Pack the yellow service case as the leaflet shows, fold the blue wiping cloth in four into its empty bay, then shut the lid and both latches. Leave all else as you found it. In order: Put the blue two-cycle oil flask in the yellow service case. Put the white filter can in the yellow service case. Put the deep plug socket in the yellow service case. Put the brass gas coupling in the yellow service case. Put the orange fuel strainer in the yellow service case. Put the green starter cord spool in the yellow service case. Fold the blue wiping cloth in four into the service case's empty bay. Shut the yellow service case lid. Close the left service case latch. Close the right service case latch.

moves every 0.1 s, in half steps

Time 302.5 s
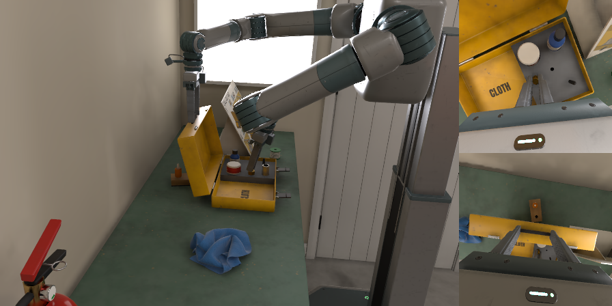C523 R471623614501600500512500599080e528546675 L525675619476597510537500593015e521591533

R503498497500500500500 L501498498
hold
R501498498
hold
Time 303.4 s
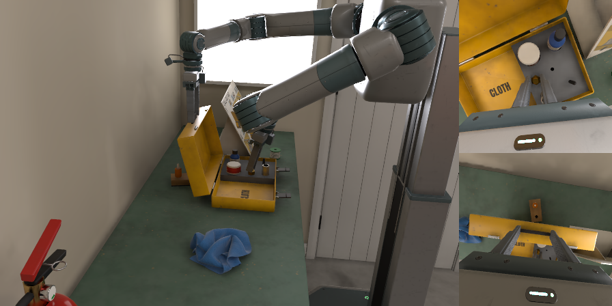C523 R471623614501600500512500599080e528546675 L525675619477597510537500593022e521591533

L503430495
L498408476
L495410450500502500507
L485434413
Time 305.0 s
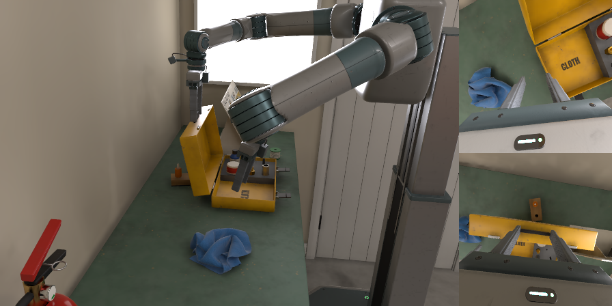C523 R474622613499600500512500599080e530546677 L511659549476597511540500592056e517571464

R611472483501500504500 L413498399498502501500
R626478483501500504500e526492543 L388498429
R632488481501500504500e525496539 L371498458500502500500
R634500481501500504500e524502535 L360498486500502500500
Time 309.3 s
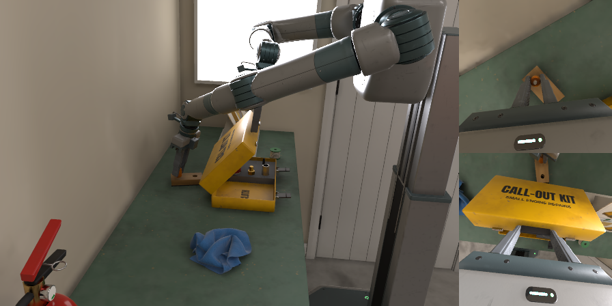C523 R526628607489599501512500599080e539555690 L455679613477597511544501590025e518578543

hold
hold
L503470495
L502440493
L498402486
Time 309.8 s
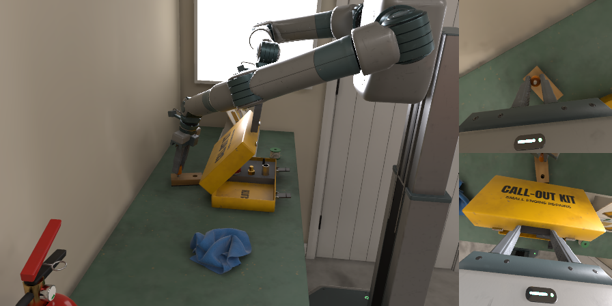C523 R526628607489599501512500599080e539555690 L455674613476597511544501590025e516576541

L501384471502502499500
L501392440
R495496497 L499414405
R467480501499500498500e496476501 L500446376
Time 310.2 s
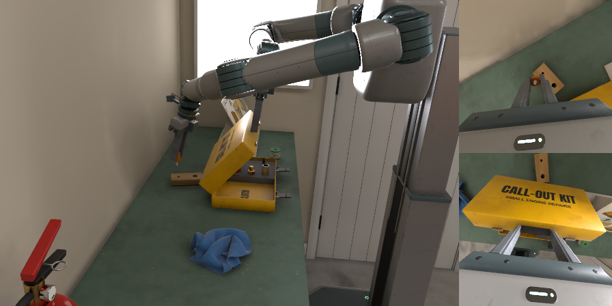C523 R526628607490599501512500599080e539555690 L455658603476596512545500589025e508566526

R437464504501500496500 L498470360
R437464504 L500486351
R457476501500500500500 L499492349
L499492349
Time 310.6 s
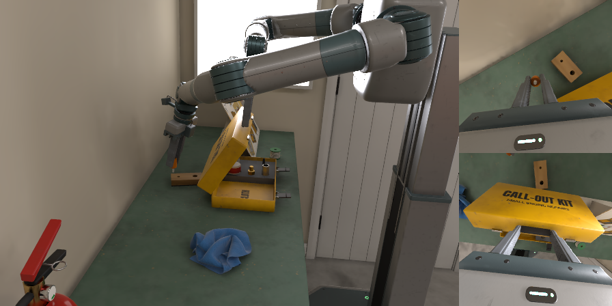C523 R518624608493600501512500599080e538550690 L454656580477596512545500589025e505561503

L502492351
L508492351
L519494352
L541494361
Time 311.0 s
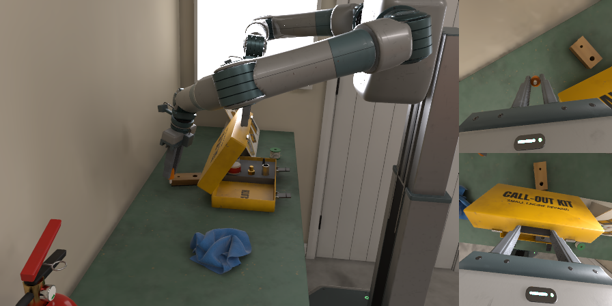C523 R517623608492600501512500599080e538549690 L455655557477596512545500589025e507559481

R493496498 L568494374
R463486502500500500500 L598494401
R425474506499500498500 L619496425
R392470508499500496500 L636498449
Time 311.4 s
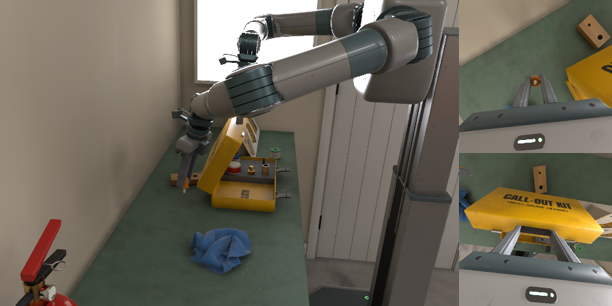C523 R511621609494600501512500599080e538548690 L470654541476596512545500589025e514557461

R378474510499500496500 L643500468
R371484512499500496500e472478464 L646500482
R371494512499500496500e470488458 L647500494
R371506512499500496500e469496452 L643500516
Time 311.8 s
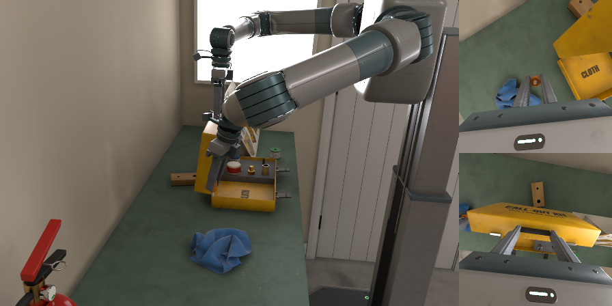C523 R491619611498600500511500599080e534544686 L493654538476596512545500589025e520559452

R375514511499500496500 L636500542
R389520509499500498500 L613498575
R407522508499500498500 L590498604
R439516504 L563498626
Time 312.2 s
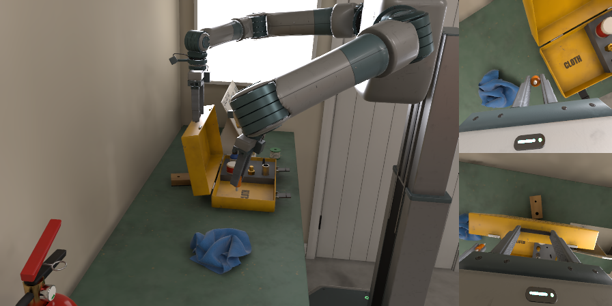C523 R473623613502600500512500599080e530546678 L510654550477597512545500589025e518566459

L547498637
L534498642
L528496646
L524498645
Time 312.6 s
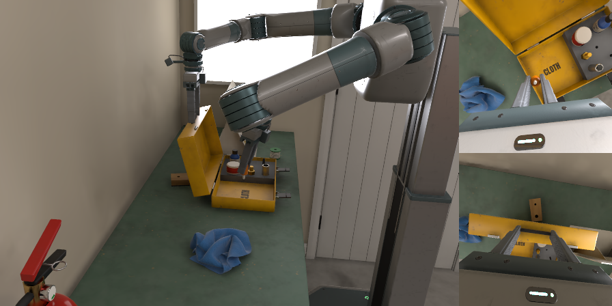C523 R471623614502600500512500599080e528547675 L516654573477597511545500589025e511572482

L524498645
L522498645
L524498645
L524498645
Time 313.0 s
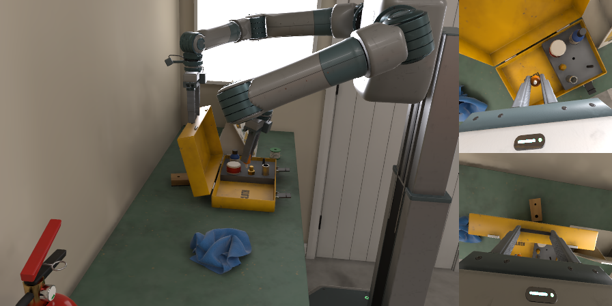C523 R471623614502600500512500599080e528547675 L520654600477597511545500589025e510576512

L524498645
L524496645
L523498641
L523508633
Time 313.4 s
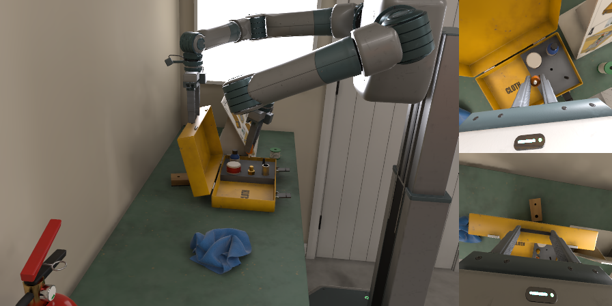C523 R471623614502600500512500599080e528547675 L522654620477597511545501589025e513577530

L521522617
L515546581
L508564545e536540542
L502578516
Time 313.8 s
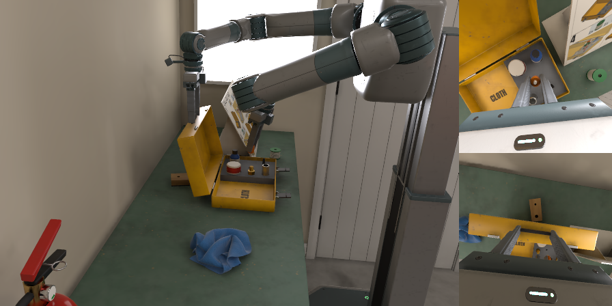C523 R471623614501600500512500599080e528547675 L525662634477597511545500589025e519580545

L501578502
L501556498
L501530498
hold
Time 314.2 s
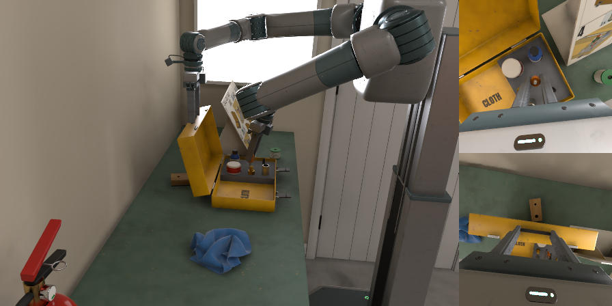C523 R471623614501600500512500599080e528547675 L525671634477597512545500589025e522586545

hold
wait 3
L501498498
L501502498
L499508498
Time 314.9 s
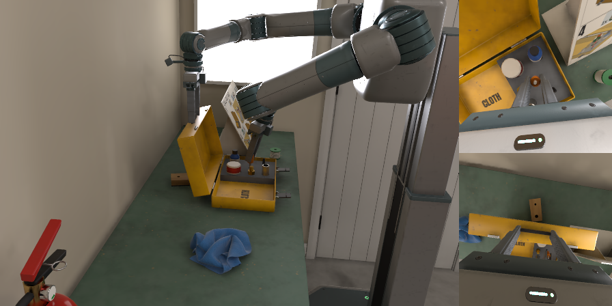C523 R471623614501600500512500599080e528547675 L525672634477597512545500589025e523586545

L499512498
L499512498
L501512498
L501512498
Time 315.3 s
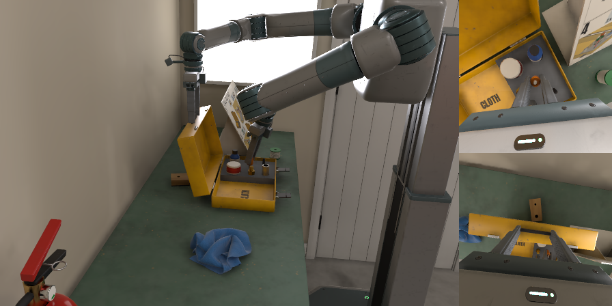C523 R471623614501600500512500599080e528547675 L524674634477597512545500589025e523587545

L501514498
L501514498
L501514498
L501514498
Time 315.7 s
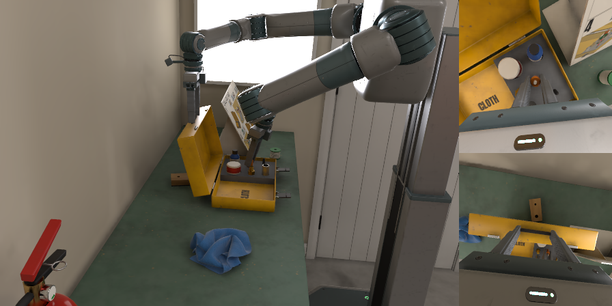C523 R471623614501600500512500599080e528547675 L524676634477597512545500589025e524588546

L501514498
hold
R501498498500500500500 L501498498
hold
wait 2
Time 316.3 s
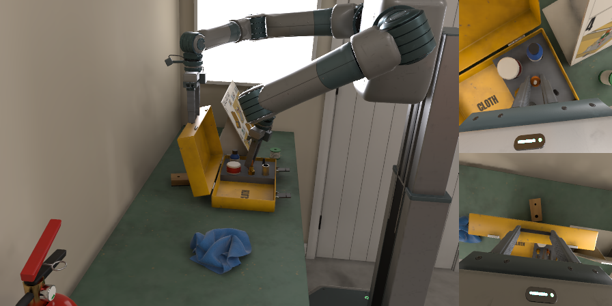C523 R471623614501600500512500599080e528547675 L524677634477597512545500589025e524588546

hold
hold
R501496498500500500517 L501498498500500500510
R503492497500500500518 L501492498500500500507
R512476497 L501464498
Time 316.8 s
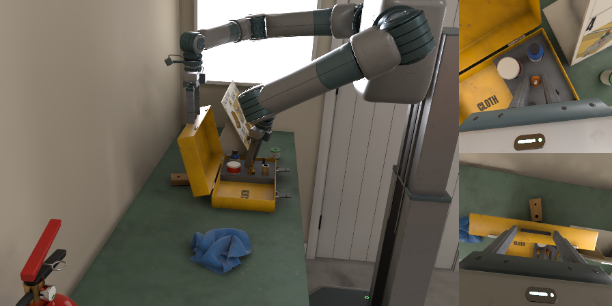C523 R471623613502600500512500599098e528547675 L524677634477597512545500589032e524588546

R525460500 L503428497
R551458513500502500500 L501398489500496500500
R577468531500504500497 L500390475499488498500
R593496554500506500500 L494416438498468494500e467474453
